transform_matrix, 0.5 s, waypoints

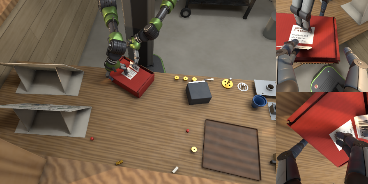R 499 -223 83, -3 18 -98, -23 96 18, 76, tips 0 -47 146, 12 46 147, -12 46 147. L 401 -160 102, 47 -54 -70, -75 -66 1, 120, tips 0 69 146, 12 -68 146, -12 -68 146. Base. Camera 1211 -173 1057, -51 4 -86, 16 99 -4
right matrix: -0.974 -0.225 -0.026 0.499 -0.226 0.957 0.183 -0.223 -0.016 0.184 -0.983 0.083; gripper: 0.076; thumb: 0.000 -0.047 0.146; index: 0.012 0.046 0.147; middle: -0.012 0.046 0.147
left matrix: 0.467 -0.751 0.467 0.401 -0.521 -0.660 -0.542 -0.160 0.715 0.010 -0.699 0.102; gripper: 0.120; thumb: 0.000 0.069 0.146; index: 0.012 -0.068 0.146; middle: -0.012 -0.068 0.146
base: 0.000 0.000 0.000

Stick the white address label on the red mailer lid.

right matrix: -0.975 -0.220 -0.023 0.497 -0.221 0.968 0.120 -0.223 -0.004 0.122 -0.993 0.073; gripper: 0.073; thumb: 0.000 -0.048 0.146; index: 0.012 0.039 0.149; middle: -0.012 0.047 0.149
left matrix: 0.417 -0.763 0.493 0.393 -0.489 -0.646 -0.586 -0.149 0.766 0.003 -0.643 0.100; gripper: 0.119; index: 0.012 -0.068 0.147; middle: -0.012 -0.065 0.148
base: 0.000 0.000 0.001
